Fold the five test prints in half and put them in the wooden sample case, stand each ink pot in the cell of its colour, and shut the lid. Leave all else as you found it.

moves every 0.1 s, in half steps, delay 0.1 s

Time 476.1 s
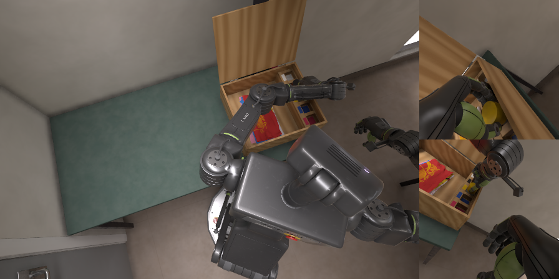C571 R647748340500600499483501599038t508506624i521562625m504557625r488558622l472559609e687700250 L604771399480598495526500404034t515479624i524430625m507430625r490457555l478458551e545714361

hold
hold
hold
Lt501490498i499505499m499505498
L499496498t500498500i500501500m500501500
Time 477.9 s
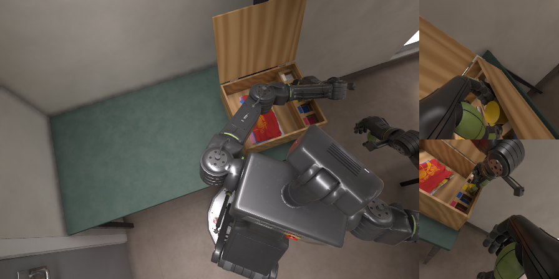C571 R647748340500600499483501599038t508506624i521562625m504557625r488558622l472559609e687700250 L604771399480598494526500404044t515483625i523424625m506423625r490461563l478460557e544714361

Lr500499501l500500502
Lr500499501
L496498499
hold
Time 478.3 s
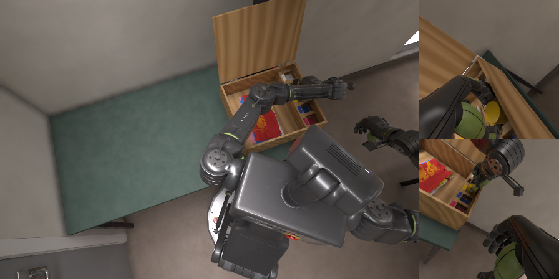C571 R647748340500600499483501599038t508506624i521562625m504557625r488558622l472559609e687700250 L604771399480598494526500404044t515483625i523424625m506423625r490460564l478460558e544714362

hold
L496494499
L496488499r500500501
L497480497l501501501
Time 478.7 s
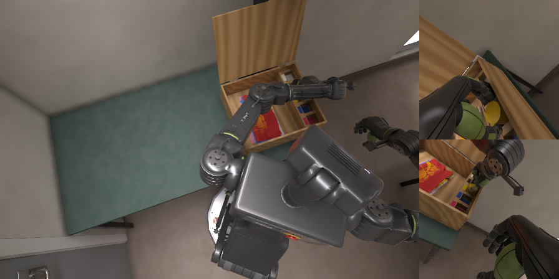C571 R647748340500600499483501599038t508506624i521562625m504557625r488558622l472559609e687700250 L603770399480598495526500404044t515483625i523424625m506423625r490459565l478460559e544713362

L497474497
L496472499
L494470498
L491468495
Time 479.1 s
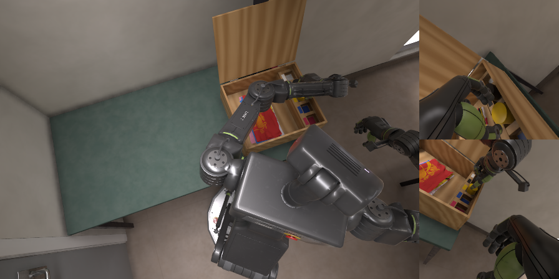C571 R647748340500600499483501599038t508506624i521562625m504557625r488558622l472559609e687700250 L603764399480598494526500404044t515483625i523424625m506423625r490459566l479461560e543711363

L487468494
L485472495e491482510
L485478495e491478510
L487482496e496482507
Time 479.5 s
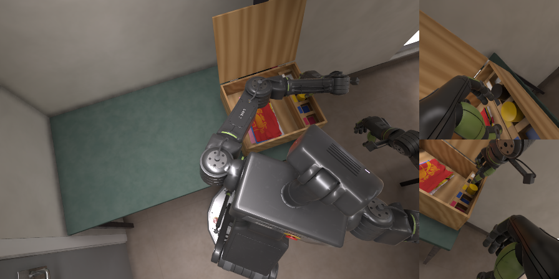C571 R647748340500600499483501599038t508506624i521562625m504557625r488558622l472559609e687700250 L601759398480598495526500404044t515483625i523424625m506423625r490459566l479461560e540707365

L489488495e494486505
L495492496
hold
hold
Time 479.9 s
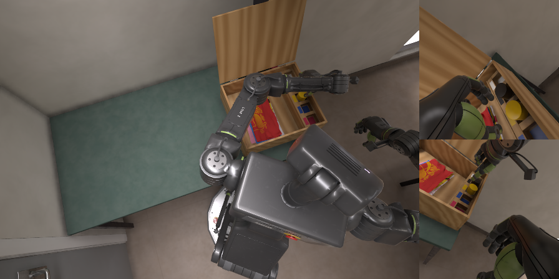C571 R647748340500600499483501599038t508506624i521562625m504557625r488558622l472559609e687700250 L600757398480598495526500404044t515483625i523424625m506423625r490459566l479461560e539705366

L496498499
Lt500506500i500494500m500495500
L492496498501500496500m500494500
L489494497502500492500
L480490496504500487500
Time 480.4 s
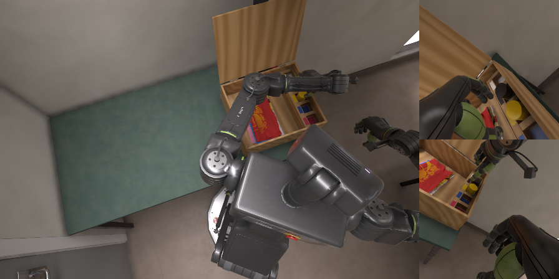C571 R647748340500600499483501599038t508506624i521562625m504557625r488558622l472559609e687700250 L599757398483598495526500403055t515488625i523419625m506418625r490459566l479461560e537706367

L474488496506498481500
L468486496505498476500
L462486495506500475500
L458486494508500473500
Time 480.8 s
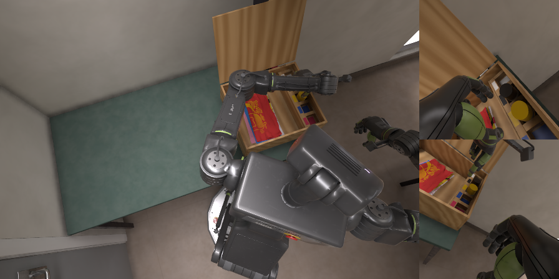C571 R647748340500600499483501599038t508506624i521562625m504557625r488558622l472559609e687700250 L594755397497600499527500404056t515488625i523418625m506418625r490459566l479461560e527707371

L454488492508500473500
L454490492506500473500e420508507
L452490494506500475500
L448492493506500475500
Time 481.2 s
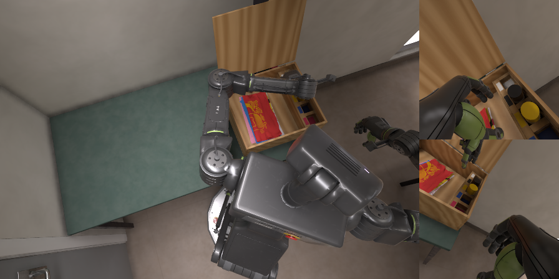C571 R647748340500600499483501599038t508506624i521562625m504557625r488558622l472559609e687700250 L586753396517598505527500404056t515488624i523418625m506418625r490459566l479461560e509709373

L446494492506500473500
L446496492506500473500
L444498491508500475500
L440498492505502476500
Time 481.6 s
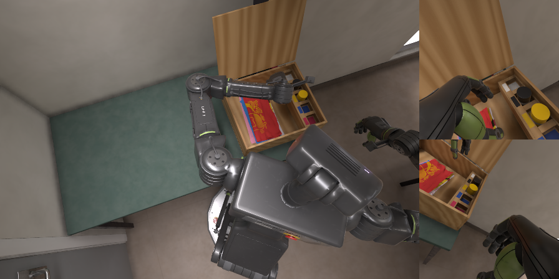C571 R647748340500600499483501599038t508506624i521562625m504557625r488558622l472559609e687700250 L575752395537593510527500404056t515488624i523418625m506418625r490459566l479461560e490713371

L436500491504504478500e404502465
L431502492504504480500e402494458
L428502491504504480500e401494447
L421502491504506480500e394486434
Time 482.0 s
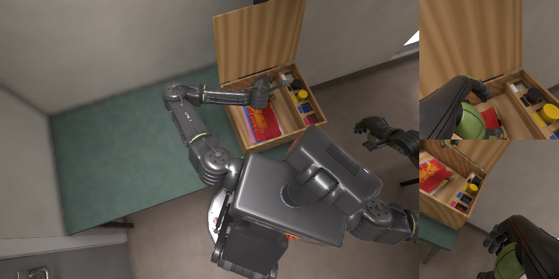C571 R647748340500600499483501599038t508506624i521562625m504557625r488558622l472559609e687700250 L560752393553584512524499403056t515488625i523418625m506418625r490459566l479461560e464713361

L417504490504506480500
L416504489504506480500
L416504489504506480500
L415504491504506480500
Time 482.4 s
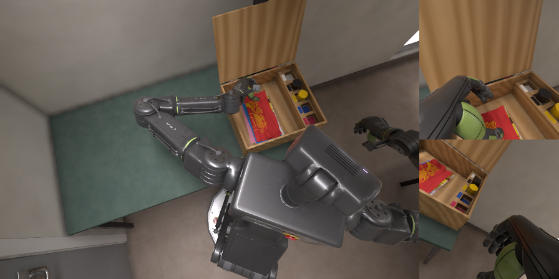C571 R646748340500600499483501599038t508506624i521562625m504557625r488558622l472559609e687700250 L544753392564576512519499402056t515488625i523418625m506418625r490459566l479461560e447709348

L413504490504504480500
L415504491504504480500
L419506492504506480500
L423506491503508484500
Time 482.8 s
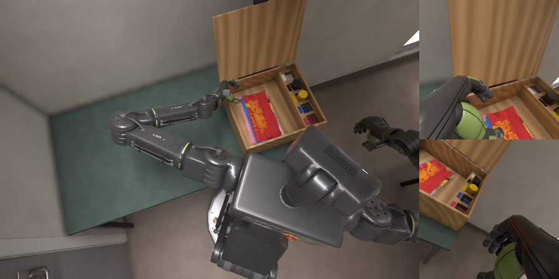C571 R646748340500600499483501599038t508506624i521562625m504557625r488558622l472559609e687700250 L526754390574566512516500401056t515488625i523418625m506418625r490459566l479461560e432698328

L427508492502510488500
Re498500499 L439510494500510494500e487490454
L451510496499510498500
L457508497501510498500
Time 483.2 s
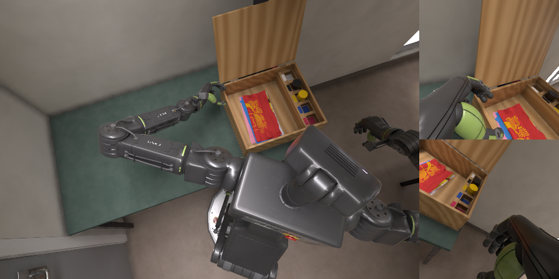C571 R646748340500600499483501599038t508506624i521562625m504557625r488558622l472559609e687700250 L510756389580560506508500400056t515488625i523418625m506418625r490459566l479461560e427692314

L453516496500510500500
L449518497500510500500
L446522498500512500500e497526474
L440526498500514500500e500514487
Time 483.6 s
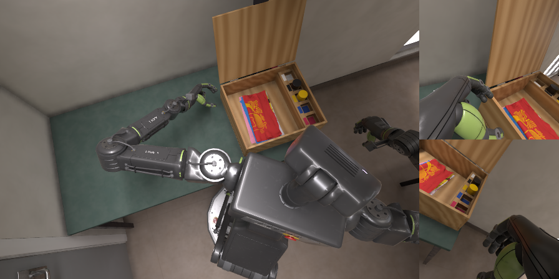C571 R646748340500600499483501599038t508506624i521562625m504557625r488558622l472559609e687700250 L501759388580560501501500400056t515488624i523418625m506418625r490459566l479461560e426698307

L435530499501514498500e501514496
L433534501501514498500e502506509
L435538501500514500500e504498528
L441536501500514500500e505492537
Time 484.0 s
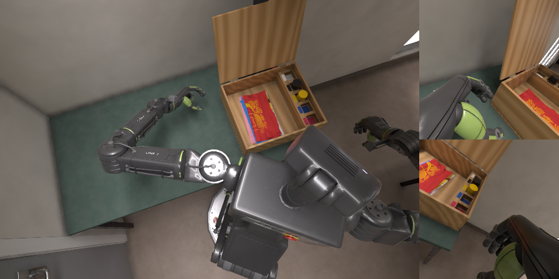C571 R646748340500600499483501599038t508506624i521562625m504557625r488558622l472559609e687700250 L485768388580559491489500401056t515488625i523418625m506418625r490459566l479461560e426700308

L449530501500512500500e506490542
L465524500500508500500e507492538
L477516499500506500500
hold
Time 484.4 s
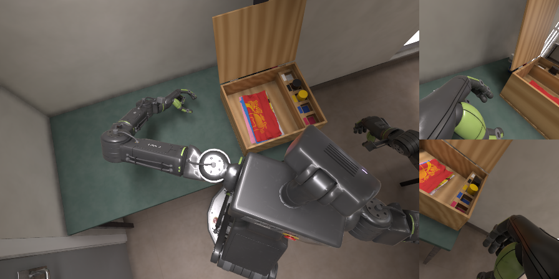C571 R646747340501600499483501599038t508506624i521562625m504557625r488558622l472559609e687700250 L476774388580559485482500402056t515488624i523418625m506418625r490459566l479461560e428699315

L499500498
hold
hold
hold
hold
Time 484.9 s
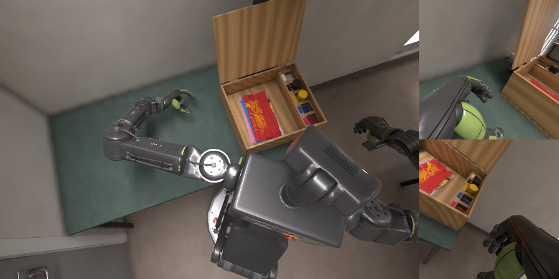C571 R646748340500600499483501599038t508506624i521562625m504557625r488558622l472559609e687700250 L476774388580559485482500402056t515488625i523418625m506418625r490459566l479461560e428699316

L502498499
L504498499
hold
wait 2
B499503495
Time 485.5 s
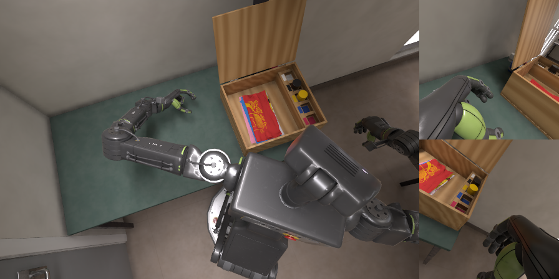C571 R646748340500600499483501599038t508506624i521562625m504557625r488558622l472559609e687700250 L476774388580559485482500402056t515488625i523418625m506418625r490459566l479461560e428699316

B497512483
B495524466
B493534451
B491541440
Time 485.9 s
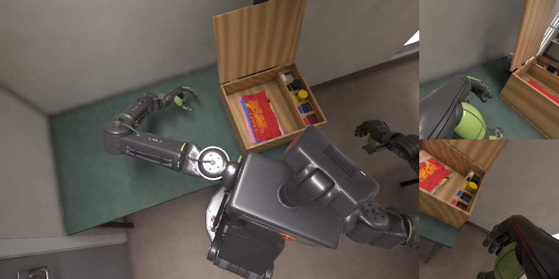C571 R646748334500600499491501600038t508506624i521562625m504557625r488558622l472559609e675700239 L479773394578559479475500403056t515488625i523418625m506418625r490459566l479461560e424699329

B490546435
B491547434
B492544437
B493537445
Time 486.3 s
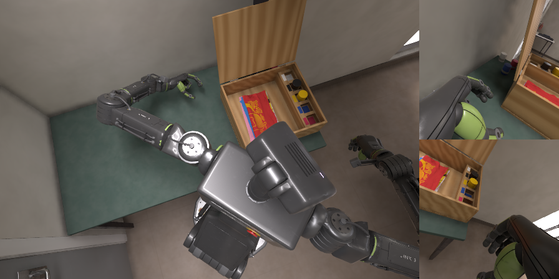C571 R636747320501600500508500600038t508506624i521562625m504557625r488558622l472559609e654700223 L483774408574559466459500409056t515488624i523418625m506418625r490459566l479461560e419699350

B494528458
B496518474
B498507489
hold
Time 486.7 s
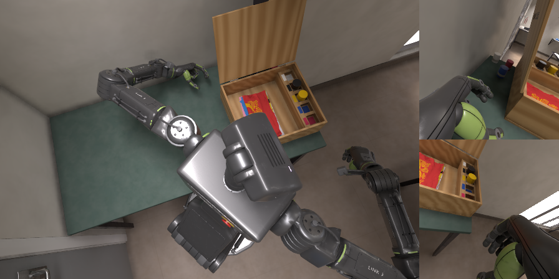C571 R629747311501600499521501598038t508506624i521562625m504557625r488558622l472559609e634700212 L489774419569559457447500415056t515488625i523418625m506418625r490459566l479461560e418699369

hold
hold
hold
hold
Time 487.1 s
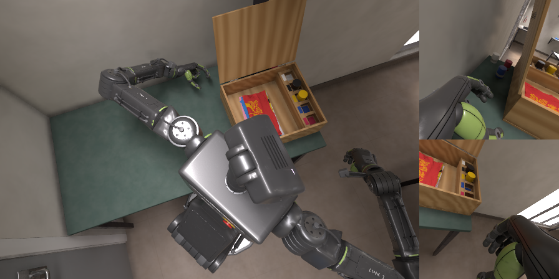C571 R630748310500600499521501598038t508506624i521562625m504557625r488558622l472559609e634700212 L490774418568559457447500415056t515488625i523418625m506418625r490459566l479461560e418699369

hold
hold
hold
hold
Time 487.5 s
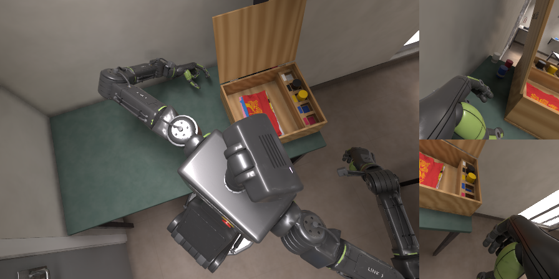C571 R629747311500600499521501598038t508506624i521562625m504557625r488558622l472559609e634700212 L489774418568559457447500415056t515488625i523418625m506418625r490459566l479461560e418699369

L506500502
L513504506
L522506509
L528510511
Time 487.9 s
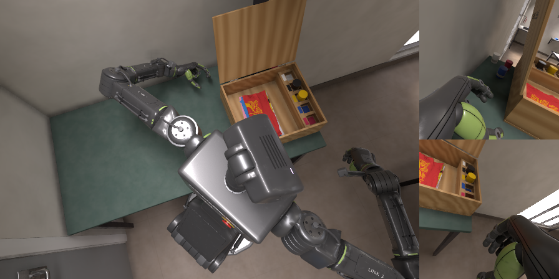C571 R629747310500600499521501598038t508506624i521562625m504557625r488558622l472559609e634700212 L491775419568559457446500416056t515488625i523418625m506418625r490459566l479461560e419699371

L535512515
L539512516
Re498500499 L541512517e534504533
L541512517e532510526
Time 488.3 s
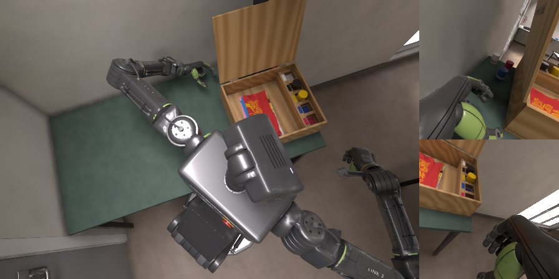C571 R630748311500600499521501598038t508506624i521562625m504557625r488558622l472559609e634700212 L499778423568559456446500416056t515488624i523418625m506418625r490459566l479461560e428698381

L542510515e530512524
L543504515e529514521
L543504515e526516518
L542504515502500501500e526516518
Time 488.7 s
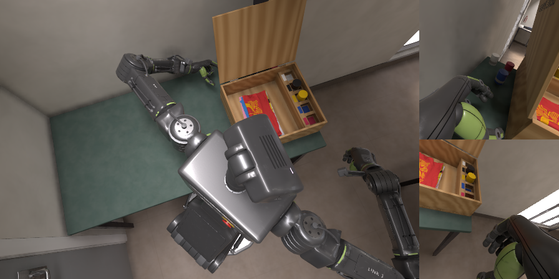C571 R629747311500600499521501598038t508506624i521562625m504557625r488558622l472559609e634699212 L509780427568559456446499416056t515488624i523418625m506418625r490459566l479461560e434701385

L542502515e524514516
L544500513e526510516
R499498498 L544500513e528510517
L544498513
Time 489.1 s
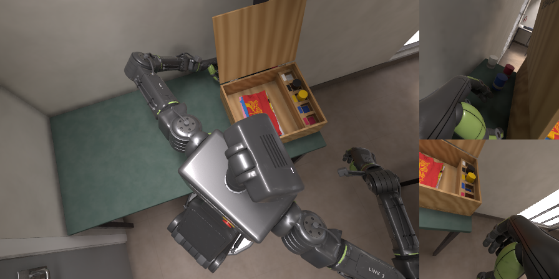C571 R630748311500600499521501598038t508506624i521562625m504557625r488558622l472559609e634699212 L518781431568559457446500416056t515488624i523418625m506418625r490459566l479461560e440703389

L543498515
L543500515
L544500513
L544500513
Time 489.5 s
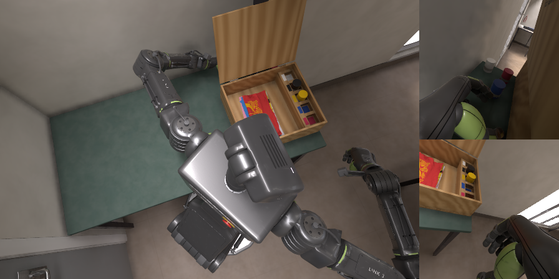C571 R629748311500600499521501598038t508506624i521562625m504557625r488558622l472559609e634699212 L527781434568559457446500416056t515488625i523418625m506418625r490459566l479461560e446705392

L543498515
L544500513
L544500513
L544502513
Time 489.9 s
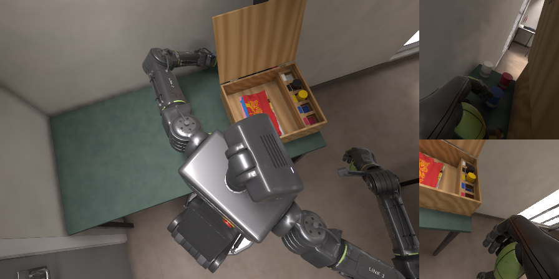C571 R630748311500600499521501598038t508506624i521562625m504557625r488558622l472559609e634699212 L538782438568559457446500416056t515488625i523418625m506418625r490459566l479461560e455707396

L543502515
L542502515
L538502512
L535502509
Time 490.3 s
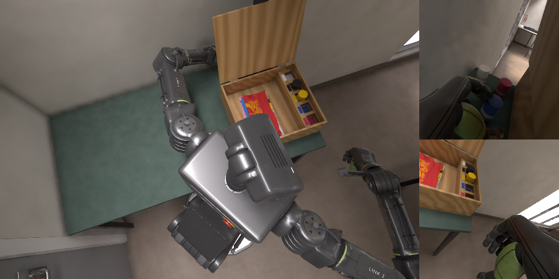C571 R630748311500600499521501598038t508506624i521562625m504557625r488558622l472559609e634699212 L547783441568559457446500416056t515488624i523418625m506418625r490459566l479461560e464710398

L525502508
L515500505
L508498502
hold
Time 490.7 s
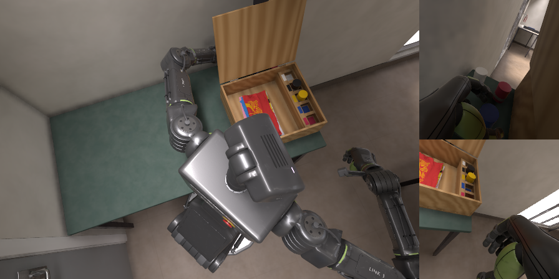C571 R630748311500600499521501598038t508506624i521562625m504557625r488558622l472559609e634699212 L553783443568559457446500416056t515488625i523418625m506417625r490459566l479461560e468711398

L499498498
hold
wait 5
L496500499
L498502499
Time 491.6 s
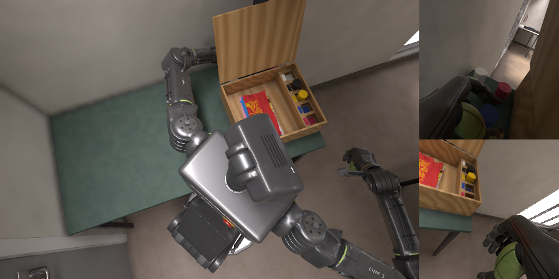C571 R630748311500600499521501598038t508506624i521562625m504557625r488558622l472559609e634699212 L553783443568559457446500416056t515488624i523418625m506417625r490459566l479461560e468711398

L500504500
L500508500
L500510500
L500512500
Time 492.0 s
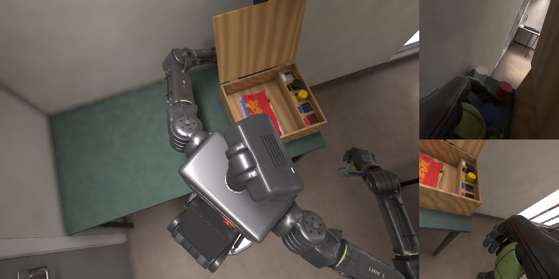C571 R630748311500600499521501598038t508506624i521562625m504557625r488558622l472559609e634699212 L553785443568559457446500416056t515488625i523418625m506417625r490459566l479461560e470713398

L500510500
L500510500
L500506500
L498504499500498500500
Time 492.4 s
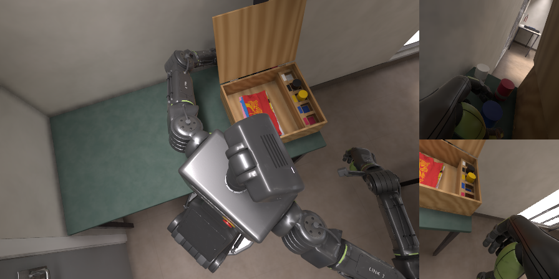C571 R630748311500600499521501598038t508506624i521562625m504557625r488558622l472559609e634699212 L553788444568559457446500416056t515488625i523418625m506417625r490459566l479461560e471715398

hold
hold
hold
Lt500493500i500505500m500505500
hold
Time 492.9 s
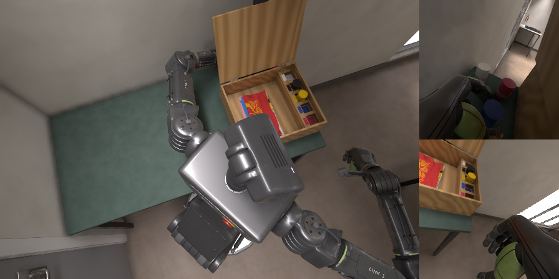C571 R630748311500600499521501598038t508506624i521562625m504557625r488558622l472559609e634699212 L553789444568559457447500415056t515488625i523418625m506418625r490459566l479461560e471716397

Li500505500m500505500
Lt500495500i500505500m500505500
Li500505500m500505500
Lt500496500i500505500m500505500
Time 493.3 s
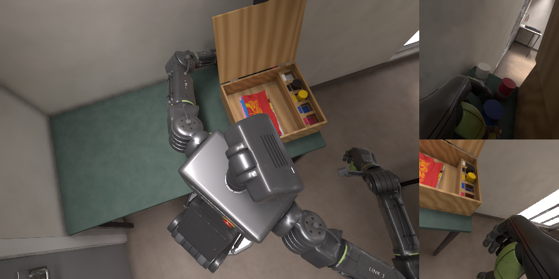C571 R630748311500600499521501598038t508506624i521562625m504557625r488558622l472559609e634699212 L553789444568559457447500415043t515481625i523424625m506423625r490459566l479461560e471716397

Lt500496500i500505500m500505500
Lt500500499i500501500m500501500
Lt501494499i500502500m500502499l500500499
Lt501488498i500504499m500504498r500500497l500500498
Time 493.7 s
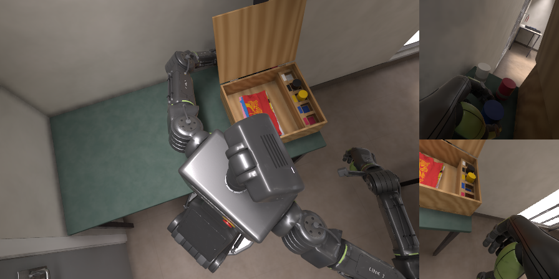C571 R630748311500600499521501598038t508506624i521562625m504557625r488558622l472559609e634699212 L553789444568559457447500415038t515480624i524428626m506427626r490459566l479461560e471716397

Lt501484497i499506499m500507498l501500497
Lt501486497i499507498
Lt501485497i499508498m500508498r500500497l501499497
hold
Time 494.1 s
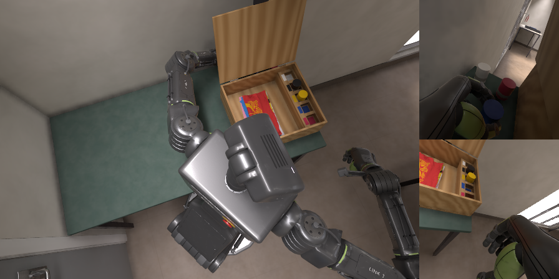C571 R630748311500600499521501598038t508506624i521562625m504557625r488558622l472559609e634699212 L553789444568559457447500415035t515478624i523428625m506428625r490460563l479461557e471716397

Lr500500497l500500498
Lr500500497l500500498
hold
Lr499499497l500499498
hold
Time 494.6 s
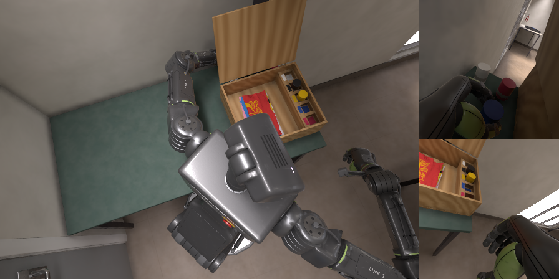C571 R630748311500600499521501598038t508506624i521562625m504557625r488558622l472559609e634699212 L553789444568559457447500415035t515478624i524428625m507428625r490459558l479460553e471716397

hold
Lr500499499l500499499
hold
hold
Lr500499499l500499499
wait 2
L491492495
L480488490498500499500
L467486486
